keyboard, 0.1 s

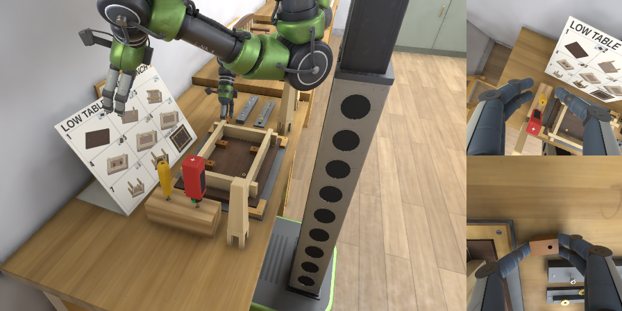R -27 632 1062, 1 100 4, 22 -4 98, 38, tips 0 -28 145, 12 27 146, -12 27 147. L -235 293 557, -36 93 -2, 1 2 100, 33, tips 0 26 145, 12 -25 146, -12 -25 146. Base. Camera 1413, 0 61 79, 100 0 0

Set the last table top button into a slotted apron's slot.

R> r7 s1 x15 L> x1
